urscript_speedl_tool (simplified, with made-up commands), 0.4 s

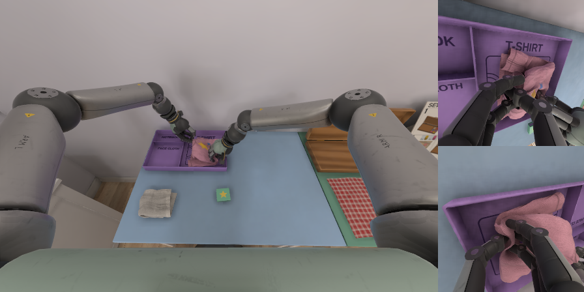R -24 637 430, -41 91 11, -91 -41 2, 4, tips 0 -11 146, 23 0 146, 0 11 148, -23 -2 144. L -148 594 517, 40 91 -1, 91 -40 -2, 0, tips 0 -1 141, 23 13 140, 0 -10 150, -23 12 141. Base. Head 0 52. Camera 1451, 0 79 62, 100 0 0

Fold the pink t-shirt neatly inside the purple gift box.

right: speedl(in_tool([0.000, 0.000, 0.000, 0.00, 0.00, 0.00]), a=5)
right: rq_move(255)
right: set_thumb([0.000, 0.000, 0.000])
right: set_index([0.000, 0.000, 0.000])
right: set_middle([0.000, 0.000, 0.000])
right: set_ring([0.000, 0.000, 0.000])
left: speedl(in_tool([-0.002, -0.011, 0.001, 0.00, 0.00, 0.00]), a=5)
left: rq_move(183)
left: set_thumb([0.000, 0.115, 0.033])
left: set_index([0.000, -0.103, 0.017])
left: set_middle([0.000, -0.108, 0.021])
left: set_ring([0.000, -0.103, 0.016])
set_base([0.000, 0.000, 0.000])
set_head([0.00, 0.00])
